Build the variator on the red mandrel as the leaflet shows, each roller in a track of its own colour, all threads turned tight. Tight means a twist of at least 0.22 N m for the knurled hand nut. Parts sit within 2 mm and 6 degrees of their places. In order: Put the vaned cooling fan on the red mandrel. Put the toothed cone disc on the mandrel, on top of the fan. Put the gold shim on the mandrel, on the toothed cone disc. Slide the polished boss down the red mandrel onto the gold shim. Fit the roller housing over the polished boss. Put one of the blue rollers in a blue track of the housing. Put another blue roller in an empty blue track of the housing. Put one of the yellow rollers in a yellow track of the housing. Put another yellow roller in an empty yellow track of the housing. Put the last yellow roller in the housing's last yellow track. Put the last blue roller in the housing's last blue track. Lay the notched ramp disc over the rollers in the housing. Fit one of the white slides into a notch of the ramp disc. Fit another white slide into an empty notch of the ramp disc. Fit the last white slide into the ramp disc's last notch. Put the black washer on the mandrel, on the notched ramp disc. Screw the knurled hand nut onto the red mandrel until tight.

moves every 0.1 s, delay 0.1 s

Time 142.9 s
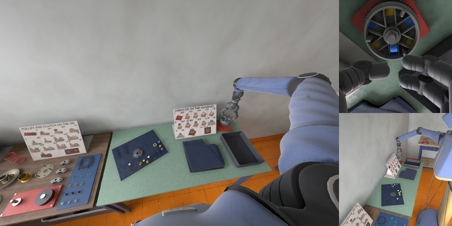C544 R636696439493599485580497441014t500481659i515518660m485516660e644559354

Rt500499500m500502501
R498494493t500494499i500506500m500507500
R495489487500499501500
R491488473500497501500t500495500i500505500m500505500
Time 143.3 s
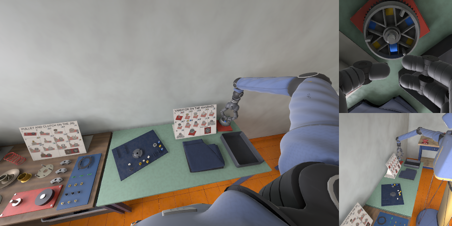C544 R636696438493599485580496441017t500480659i515519660m485519660e645559353

R487491459501495500500
R484494449502494500500
R482495444501494501500
R476495446501494501500
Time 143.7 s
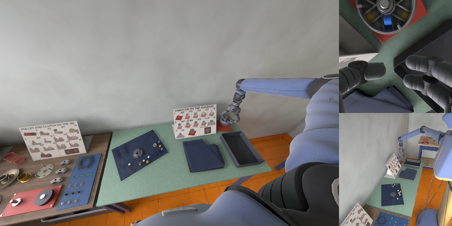C544 R632693424494599486584498446026t500475659i515524660m485523660e657555340

R468496451501493501500e519498475
R460497457501493501500e512498483
R454498464501493501500e505500492
R449498471501492501500e498500503
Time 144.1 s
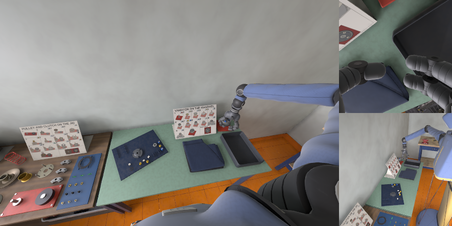C544 R619691404495599488589499454026t500475659i515524660m485523660e667554329

R445499477501492501500
R444500483501493501500
R442500487501494501500
R442500490501494501500
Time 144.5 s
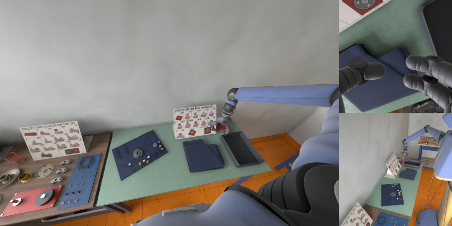C544 R598692394496599490593500464026t500475659i515524660m485523660e665555332

R442500491501494501500e477502528
R441500490501493501500e473502531
R442499491501493500500e472501531
R442500491502494500500
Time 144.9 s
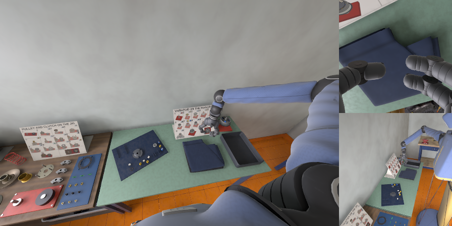C544 R574693390496600491596501473026t500475659i515524660m485523660e655556343

R441499491502494500500
R442499490501493500500
R442500491501493500500
R441501493502494501500e459505530
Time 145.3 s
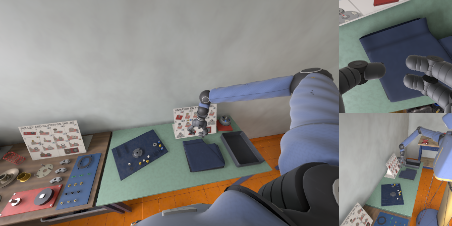C544 R551691387498600493598501482026t500475659i515524660m485523660e641556357

R443504493501494501500e457504529
R443507495501493500500
R443511498502493500500
R444514502502493500500
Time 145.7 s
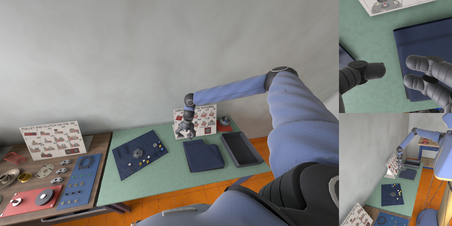C544 R527695384498600494600501491026t500475659i515524660m485523660e622560370

R445518504502493500500
R447521507502493500500
R449524509502493500500e449519516
R452527512502494500500e450518513
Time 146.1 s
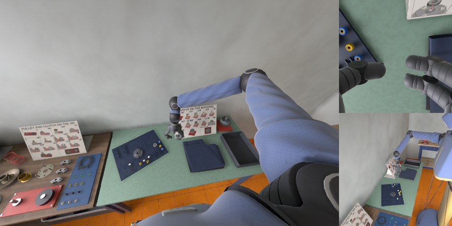C544 R504703386499600496600501502026t500475659i515524660m485523660e600566380

R454530514502494500500e448519511
R457530515502494500500
R460528514503494500500
R467523511502495500500
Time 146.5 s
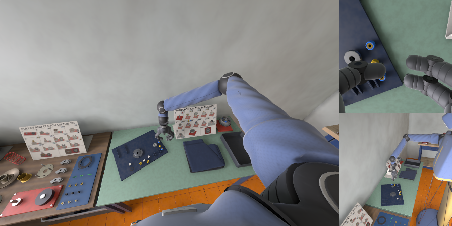C544 R485715392500600498599500511026t500475659i515524660m485523660e577574384

R475517509502496500500
R486509505
R495503501
R499499500501500501500
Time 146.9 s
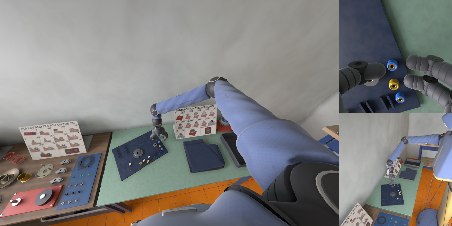C544 R475723396501600499599499516026t500475659i515524660m485523660e565579385

hold
hold
R499505499
R499514499
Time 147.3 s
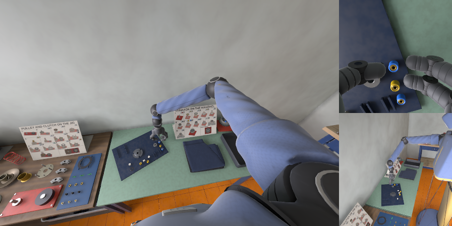C544 R474723396500600500599500516026t500475659i515524660m485523660e565579385

R499520499
R499519499
R500513499
hold
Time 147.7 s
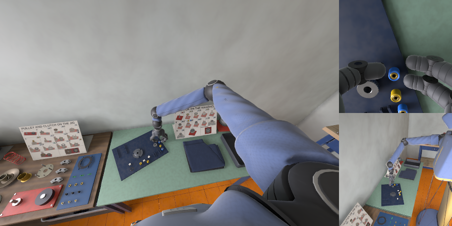C544 R474731396500600500599500516026t500475659i515524660m485523660e563584384

hold
Rt500506500i500495500m500495500
hold
Ri500495500
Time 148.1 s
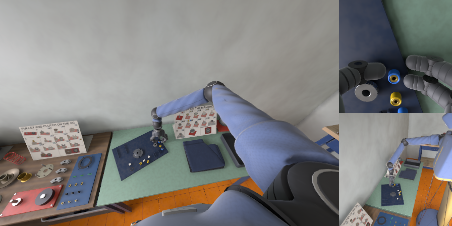C544 R474732397500600500599500516026t500475658i515523660m485523660e563585384

Ri500495500m500495500
Rt500502501i500500499
Rt500502501m500496501
Rt500503500i500501499m500496500
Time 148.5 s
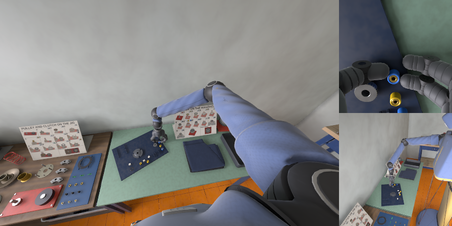C544 R474732397500600500599500516016t500480658i515519661m485518660e563585384

Rt500504500m500495500
hold
Rt500500499i500499500m500499500
Rt500501499i500498500m500498499
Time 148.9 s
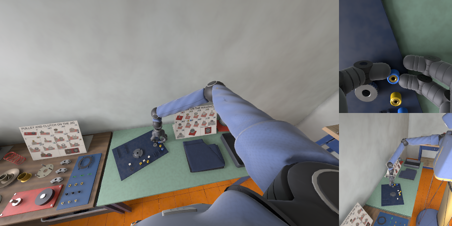C544 R474732397500600500599500516014t500482659i515520660m485515660e563585384

Rt500503498i500497499m500497498
R499499498502500499500i500497499
R499492497507500498500t500504498i500497499m500497499
R497484496513499498500
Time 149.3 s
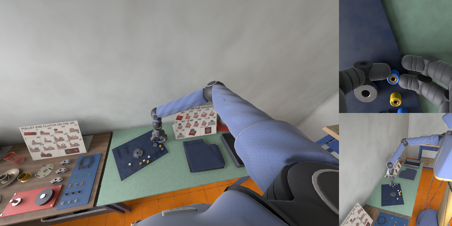C544 R474732397501600502599499516012t500482658i515517659m485515659e563585384

R491478498520497499500t500503499
R485478500525494501500t500504499m500496499
R478482503531492502500
R474487506535490502500i500499500m500495499
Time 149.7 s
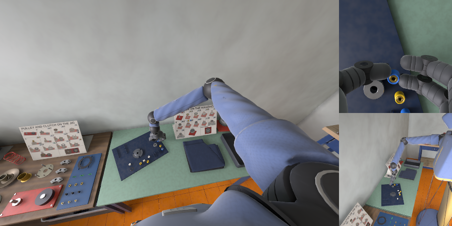C544 R470724398499595531598494521011t500482658i515516659m485515660e561580385

R473494506538490501500t500504498
R471498506540490501500
R472502505538492500500
R475506505536493499500
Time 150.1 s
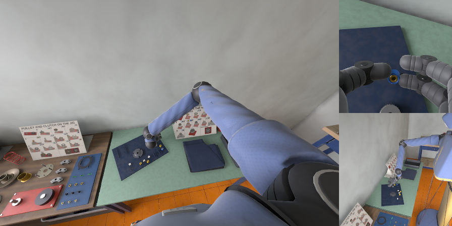C544 R459721402490567573594483528010t500483658i515515659m485515660e545585384

R480510504530495499500
R485513502523497499500
R492513500513498500500
R496512499506499500500
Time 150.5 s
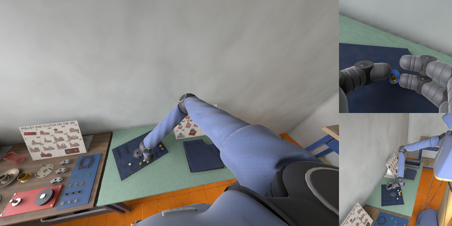C544 R452725405486537592593472525010t500483658i515515659m485515660e528600377

R498507500i500499500m500494498
Rt500503499i500500501m500496498
Rm500495498
hold
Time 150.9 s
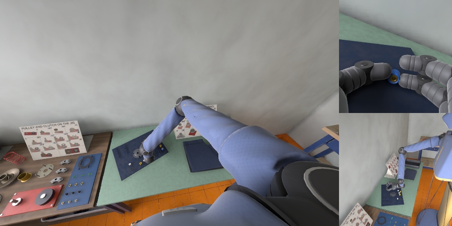C544 R451728405485534593592471525010t500483658i515515659m485515660e523603375

Ri500500499
Rt500501499i500500499m500498499
Rt500499500i500501500m500501500
Rt500498500i500502501m500502500
Rt500496500i500504501m500503500
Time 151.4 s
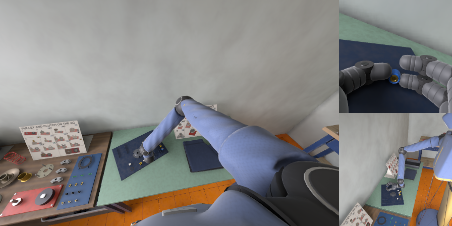C544 R451728405485534593593472525010t500483658i515515659m485516660e522603375

Rt500495500i500505500m500503500
Rt500492501i500505500m500506500
Rt500491502m500504500
Rt500491502i500503501
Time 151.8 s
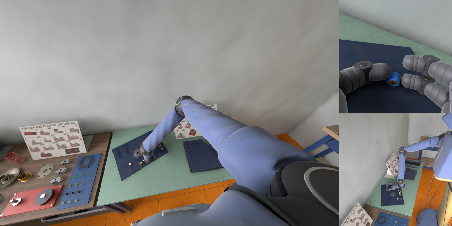C544 R451728405485534593593472525016t500482657i515520659m485520660e522603375

Rt500491503
Rt500491503
Rt500491503
Rt500491503
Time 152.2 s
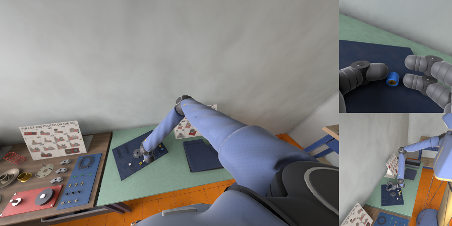C544 R451728405485535593593472525022t500478657i515522660m485523660e522602375

R498496498497500499500t500491503
R498487498493501500500
R498485499488504506500t500495502
R500489499483509514500t500504499
